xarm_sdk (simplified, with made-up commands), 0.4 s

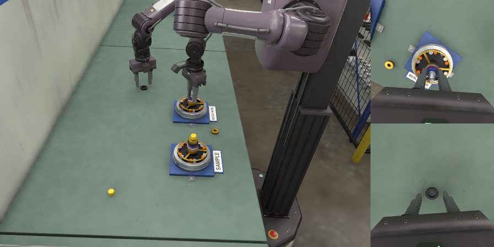R 581 -195 28, 0 0 -100, -85 -53 0, 52. L 356 -25 87, 0 1 -100, 52 -85 -1, 26. Base. Camera 377 1003 762, 0 -78 -62, -100 -4 5
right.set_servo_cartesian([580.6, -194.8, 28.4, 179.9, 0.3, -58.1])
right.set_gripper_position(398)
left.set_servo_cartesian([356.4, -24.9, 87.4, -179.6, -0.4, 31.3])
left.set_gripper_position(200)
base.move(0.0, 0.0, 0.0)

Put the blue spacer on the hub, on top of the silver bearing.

right.set_servo_cartesian([580.8, -194.5, 14.3, 180.0, 0.0, -58.1])
left.set_servo_cartesian([356.3, -24.6, 86.2, -179.5, -0.5, 31.3])
left.set_gripper_position(0)
base.move(0.1, 0.0, 0.0)
